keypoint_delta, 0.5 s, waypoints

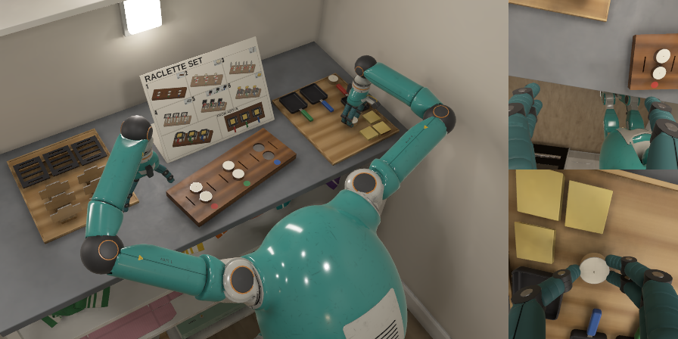R 404 1393 1424, 0 100 1, -67 0 -75, 30, tips 0 -24 145, 12 23 147, -12 23 147. L -238 1216 942, 0 100 0, 78 0 63, 126, tips 0 75 145, 12 -74 147, -12 -74 147. Base. Camera 1431, 3 76 65, 100 -4 0

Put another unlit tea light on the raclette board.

R422460467490500489510500511t500512496i500490498m500489497 L500500500
